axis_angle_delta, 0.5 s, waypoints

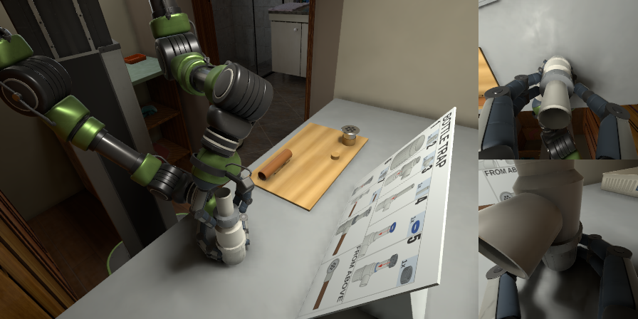R 527 108 25, 95 -9 -30, -10 -99 -1, 49, tips 0 -34 145, 12 32 146, -12 33 146. L 533 106 139, 0 1 -100, 7 -100 -1, 50, tips 0 33 145, 12 -34 147, -12 -34 147. Base. Camera 890 -50 544, -70 40 -59, 55 83 -10

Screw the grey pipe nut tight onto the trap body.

right position: 0.0 0.0 0.0; rotation: -0.95 0.28 -0.10 0.2; gripper: 3.5; thumb: 0.0 3.3 -1.1; index: 0.0 -2.7 -0.9; middle: 0.0 -2.6 -0.7
left position: 0.0 0.0 0.0; rotation: 0.00 -0.01 1.00 47.6; gripper: 4.4; thumb: 0.0 -0.2 0.1; index: 0.0 0.4 0.0; middle: 0.0 0.4 0.0
base: 0.0 0.0 0.0
